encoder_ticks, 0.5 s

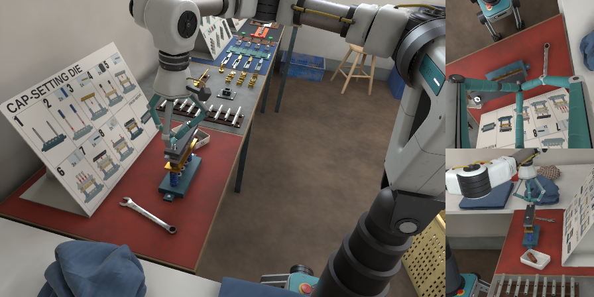R joints 96 22 -90 86 -89 91 -154, 535 19 145, 0 0 -100, 78 62 0, 7, tips 0 -8 166, 10 5 167, -9 5 167. Torso joints 312. Base. Camera 313 574 597, 15 -79 -60, -96 -25 9
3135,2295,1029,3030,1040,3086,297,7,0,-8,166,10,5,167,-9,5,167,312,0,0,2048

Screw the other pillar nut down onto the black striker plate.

3130,2299,1028,3030,1037,3082,242,0,0,-3,164,3,2,163,-2,2,163,312,0,0,2048
